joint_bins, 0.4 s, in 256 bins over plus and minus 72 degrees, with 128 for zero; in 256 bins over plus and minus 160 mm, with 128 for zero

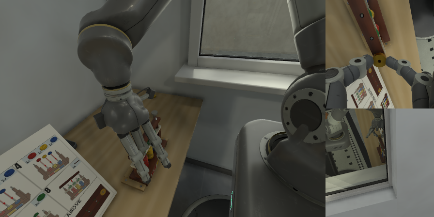R joints 65 38 79 135 -68 59 -125, 424 24 177, 0 0 -100, -94 35 0, 21, tips 0 -24 175, 30 107 171, 0 20 177, -30 96 176. Torso joints 721. Base. Camera 216 230 511, 36 -72 -59, -91 -42 -5

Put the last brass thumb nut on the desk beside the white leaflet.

130 127 130 128 129 129 126 11 128 128 128 128 128 128 128 128 128 128 128 128 128 128 128 128
